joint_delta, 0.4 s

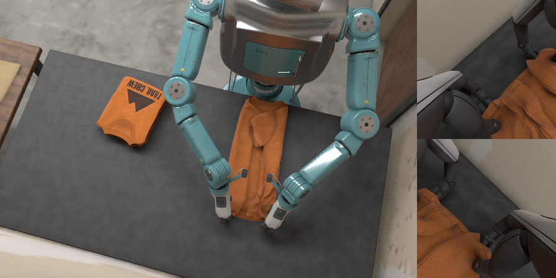R joints 74 12 -82 55 53 -49 44, 645 -55 16, -8 11 -99, 98 17 -6, 22, tips 15 27 124, 21 63 126, 4 65 125. L joints 71 17 -75 59 52 -51 38, 644 92 17, -9 -11 -99, -98 18 7, 22, tips 15 -29 125, 21 -66 125, 4 -65 125. Torso joints 308. Base. Camera 876 -43 1528, -30 -8 -95, -21 98 -2

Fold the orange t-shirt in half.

R497508499516498492507488t500506500i500493500m500494500 L495508499515495497509486t500492499i500507500m500507500 B500500500
